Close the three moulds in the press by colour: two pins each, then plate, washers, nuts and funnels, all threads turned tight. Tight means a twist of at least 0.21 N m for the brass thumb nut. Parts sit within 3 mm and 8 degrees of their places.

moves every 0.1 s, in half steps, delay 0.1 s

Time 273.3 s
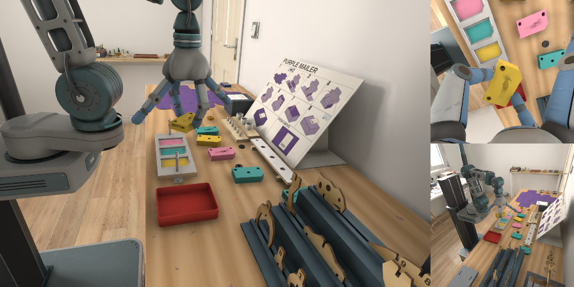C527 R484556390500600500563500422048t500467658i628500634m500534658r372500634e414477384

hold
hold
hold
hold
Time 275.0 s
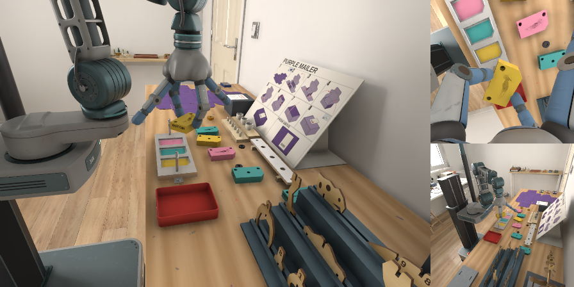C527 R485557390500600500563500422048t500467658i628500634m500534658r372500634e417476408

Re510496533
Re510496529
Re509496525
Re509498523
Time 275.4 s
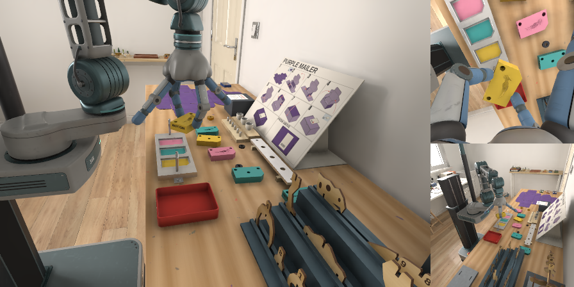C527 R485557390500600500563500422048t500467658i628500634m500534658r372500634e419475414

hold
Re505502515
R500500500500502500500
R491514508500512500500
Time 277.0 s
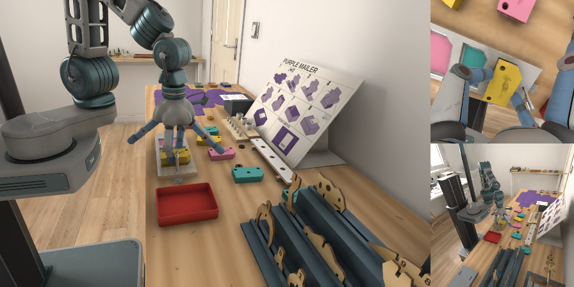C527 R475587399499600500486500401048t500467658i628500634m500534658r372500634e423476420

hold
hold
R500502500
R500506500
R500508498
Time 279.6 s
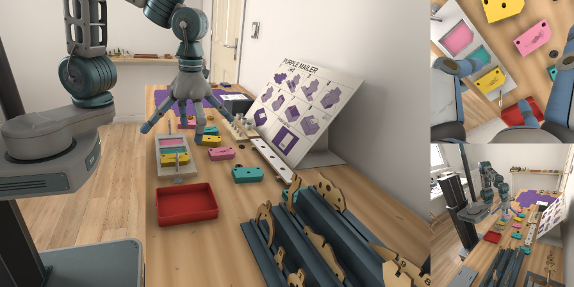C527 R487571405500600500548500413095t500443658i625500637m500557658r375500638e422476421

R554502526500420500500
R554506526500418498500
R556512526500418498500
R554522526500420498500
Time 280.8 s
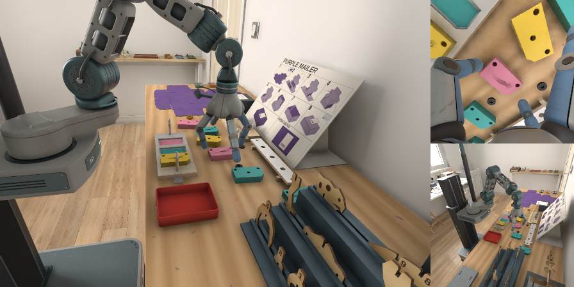C527 R509586415500600500597500526095t500443658i624500638m500557658r376500638e448483419

hold
R500506500
R500516500
R500524500
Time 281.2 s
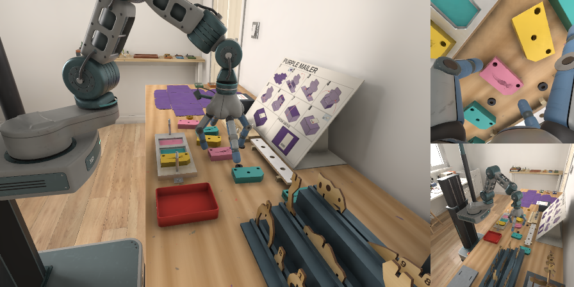C527 R509587415500600500597500526095t500443658i624500638m500557658r376500638e448484419

R500526500
R500520500
R500514500
R500508500
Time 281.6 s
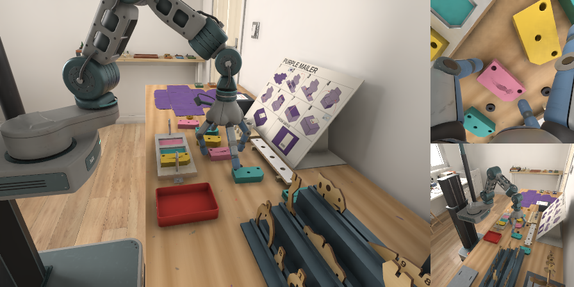C527 R509592415500600500597500526095t500443658i624500638m500557658r376500638e450485419

hold
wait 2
Rt500512500i503500497m500488500r498500497
hold
Rr498500498
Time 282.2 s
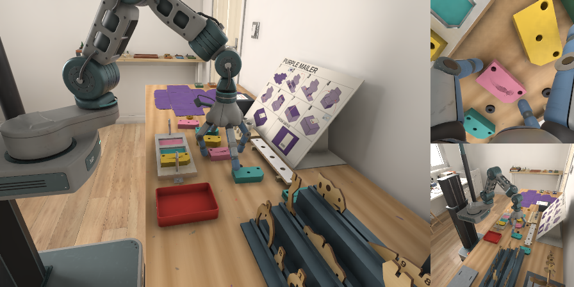C527 R509592415500600500597500526092t500445658i625500638m500556658r376500638e451485419

Rt500505500m500494500
Rt500507499i501500499m500491499
Rt500509498m500487498
Rt500511497m500484497
Rt500512497i501500499
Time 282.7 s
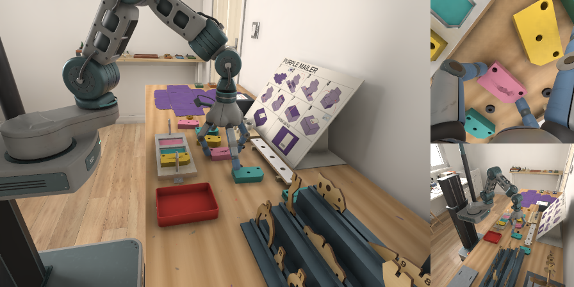C527 R509592415500600500597500526077t500453658i628500635m500549658r374500636e451485419

Rt500513497
Rt500513497
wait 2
R494482501
R483462505
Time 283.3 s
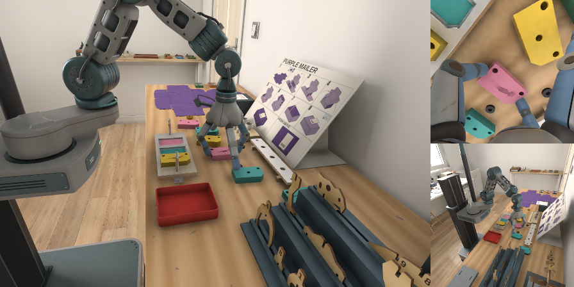C527 R509592416501600500597499526076t500455657i628500634m500550658r374500636e451485419

R452454517
R424460527
R403470535
R395478539500502502500
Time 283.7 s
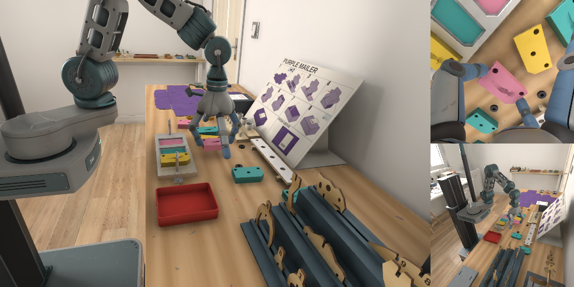C527 R500584419501600500597499526076t500455657i628500634m500550658r374500636e439480422

R392484539
R393488539
R403500535
R418512528
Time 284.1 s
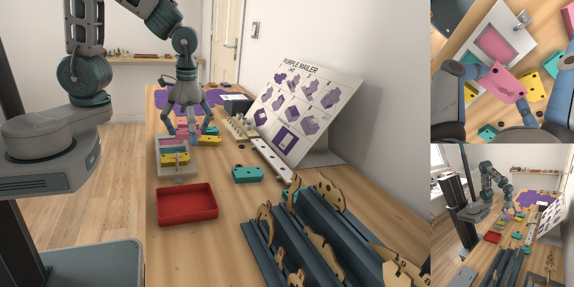C527 R478581427501600500597499525076t500455657i628500634m500550658r374500636e417476426

R450526518
R479530508
R496522501
hold
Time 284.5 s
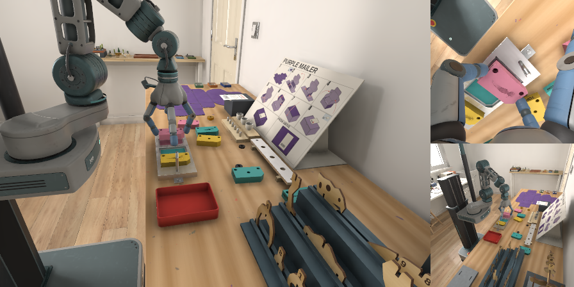C527 R466585431500600500597500525076t500455657i628500634m500550658r374500636e410475428

hold
hold
hold
R500504500e500504508
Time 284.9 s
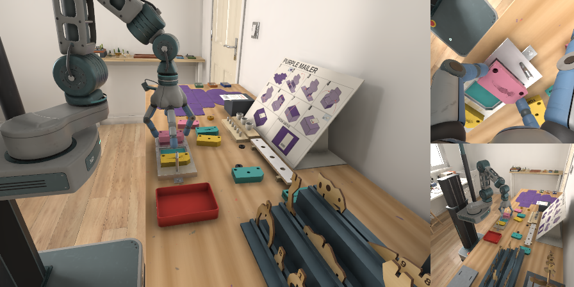C527 R466586431500600500597500525076t500455657i628500634m500550658r374500636e411475428

R500508500e502504510
R498508500
R500508498
R500508498
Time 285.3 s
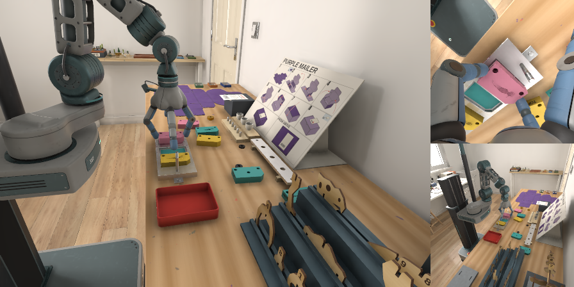C527 R466588431500600500597500525076t500455657i628500634m500550658r374500636e411476429

R500508500
R500508500
R500508500
hold
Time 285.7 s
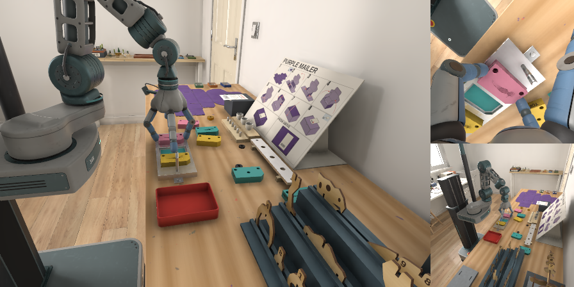C527 R466590431500600500597500525076t500455657i628500634m500550658r374500636e413476429

hold
Rt500500501m500496499
R500500500t500500501m500499500
R500498500t500499500m500501500
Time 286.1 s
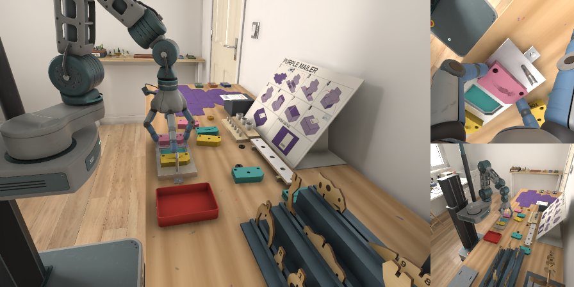C527 R466590431500600500597500525078t500454658i628500634m500551658r374500636e413476429

R500492500t500498499m500503500
R500474500t500496499m500505500
R505454503500498500500t500488499i498500502m500509499r501500501
R522436518500494500500t500491500i497500503m500505499r502500502
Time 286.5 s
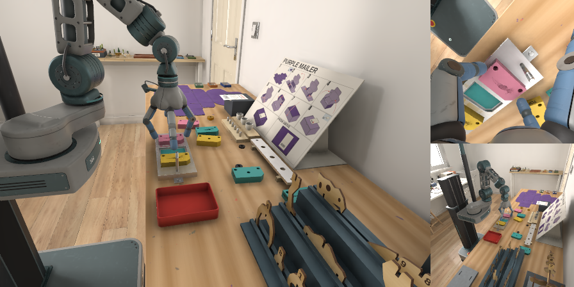C527 R466586431500600500597500525085t500450657i628500634m500554658r374500636e411476429

R546432536500490500500i497500503
R570450556500488500500i498500502
R585474569500486502500i498500502m500499500
R593498578500484502500
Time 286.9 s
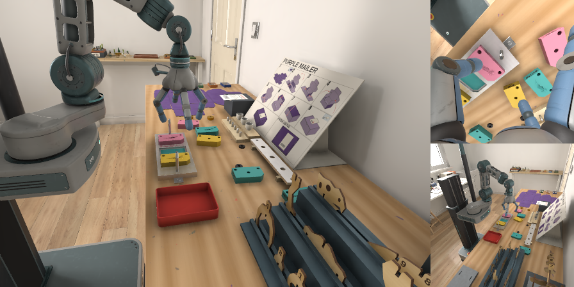C527 R477574440500600500595500532097t500442657i625500637m500558657r375500637e411476430

R590514576500484500500
R575534563500486498500e579532531
R556550546502490498500e565532528
R532554526502492498500
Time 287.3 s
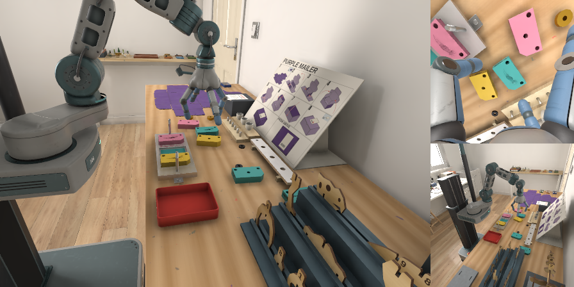C527 R494579454499600499591501542096t500442657i624500638m500558658r375500637e430481435

R512546510
R502526500
hold
hold
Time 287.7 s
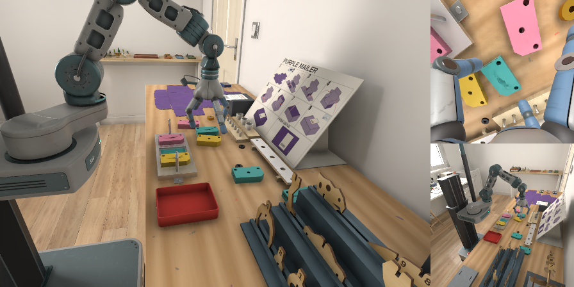C527 R497586456500600499590500544096t500442657i624500638m500558658r375500638e437485438

R500508500
R500518500
R500524500
R500524498
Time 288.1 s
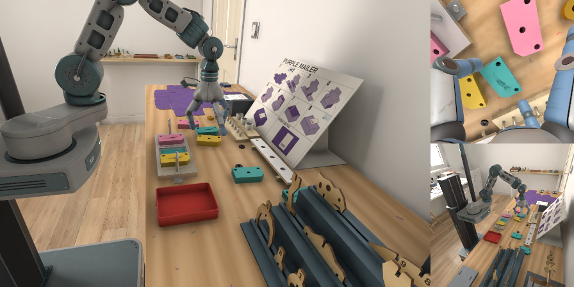C527 R497588456500600500590500544096t500442657i624500638m500558658r375500638e438485438

R500520498502500500500
R500516500
hold
hold
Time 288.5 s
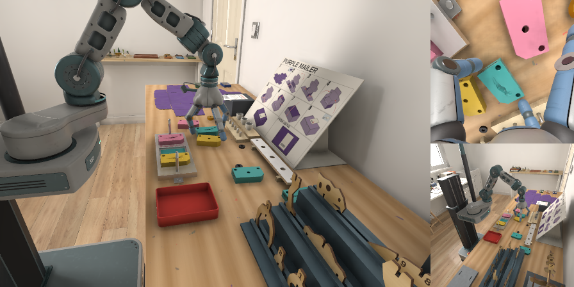C527 R497592456500600500590500544096t500442657i624500638m500558658r375500638e440486438

hold
Rt500510500i503500497m500490500r498500498
hold
Rt500509500m500491500
Rt500505500
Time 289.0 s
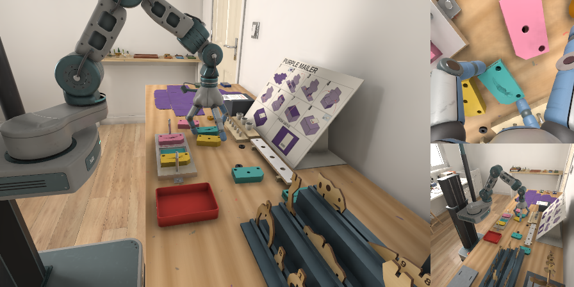C527 R497592456500600500590499544082t500450657i626500636m500551658r374500636e440486439

Rt500506500m500493500
Rt500507500m500490499
Rt500508499m500487498
Rt500509498m500485497
Rm500484497
Rt500509497
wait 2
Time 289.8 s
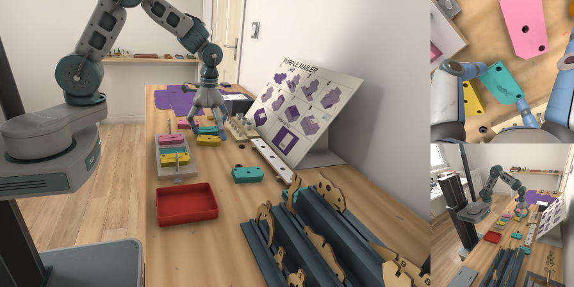C527 R497592456500600501590499544079t500453657i627500635m500550658r374500636e440486439

R497476496
R494452489
R476436462500502500500
R458436433
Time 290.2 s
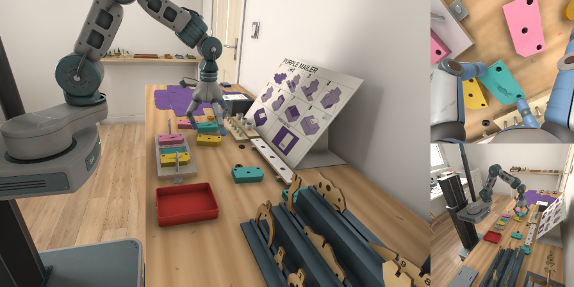C527 R496586455501600501590499544079t500453657i627500635m500550658r374500636e437484437

R442452409500504502500
R435474395498506502500
R429492387498506502500
R430502389498504500500
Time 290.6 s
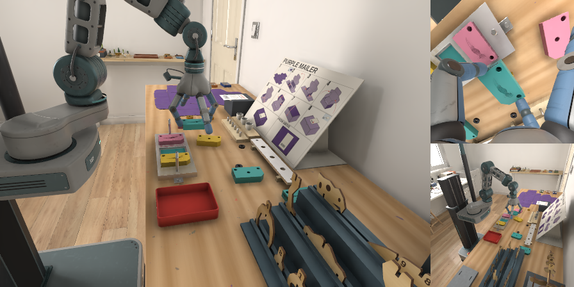C527 R484578435500600501591499541079t500453657i627500635m500550658r374500636e423478430

R438516400498504500500
R448530420498504502500
R468540451
R486542478
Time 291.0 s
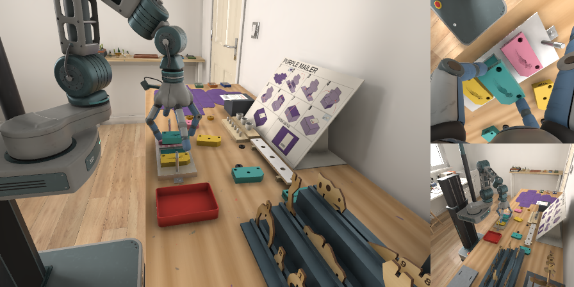C527 R471583415500600501592499538079t500453657i627500635m500550658r374500636e414475425

R497528494
hold
hold
hold
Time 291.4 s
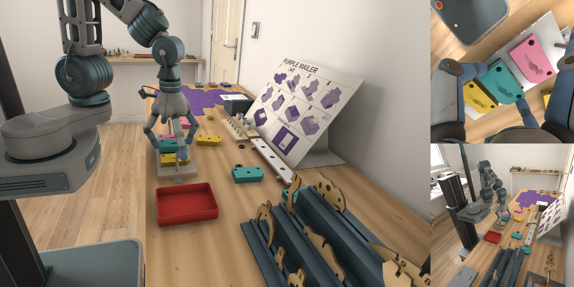C527 R471587415500600500592500538079t500453657i627500635m500550658r374500636e416476425

hold
R500502498500496500500
R500506498500492500500
R500508500500492500500
R500508500
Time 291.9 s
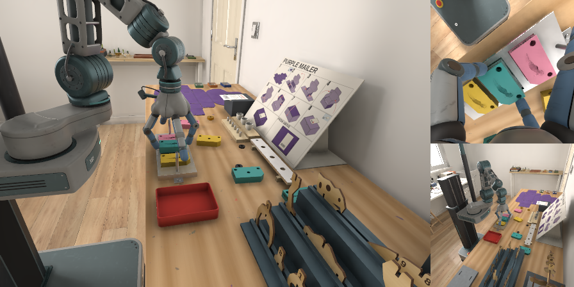C527 R471587414500600500591500541079t500453657i627500635m500550658r374500636e416476425

R500508500
R500508500
R500508500
R500508500
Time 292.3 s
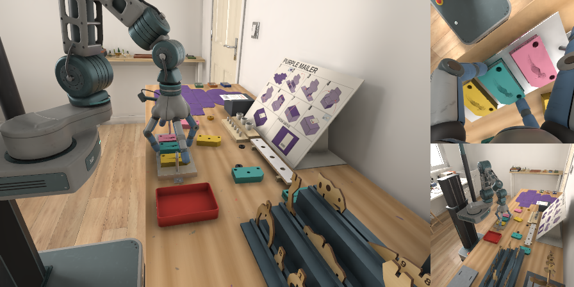C527 R471589415500600500591500542079t500453657i627500635m500550658r374500636e418476424

hold
hold
Rt500500501m500498500
R500500500t500500501m500499500
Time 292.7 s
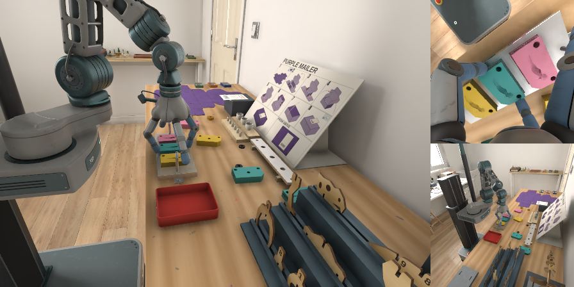C527 R471590415500600500591500542079t500452657i627500635m500550658r374500636e419476424

R500498500t500499500m500501500
R500494500t500498499m500503500
R500482500t500496499m500505500
R500470500t500492500i499500501m500507500r501500501
